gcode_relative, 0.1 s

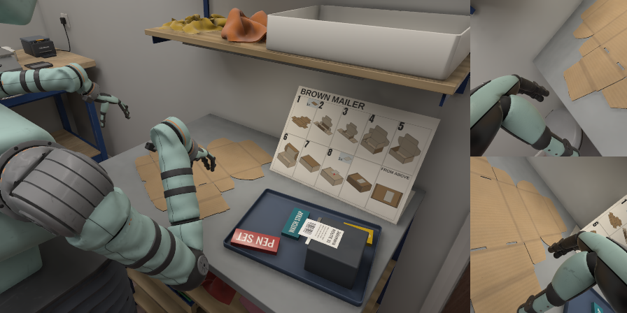R 445 -110 905, 2 1 -100, 100 8 2, 81, tips 13 -8 104, 18 88 105, 3 89 105. L 471 325 942, 1 -1 -100, -100 8 -1, 81, tips 13 8 104, 18 -87 105, 3 -89 105. Base. Camera -60 -647 1415, 66 53 -52, 62 -78 -1

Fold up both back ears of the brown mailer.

T1 G91 G1 X-5.6 Y8.0 Z-4.1 A0.5 B-1.2 C3.9 S80.6
T1 M100 (middle) 0.0 -1.2 0.0
T2 G91 G1 X14.8 Y-10.8 Z-4.7 A-0.3 B-0.8 C-3.5 S80.6
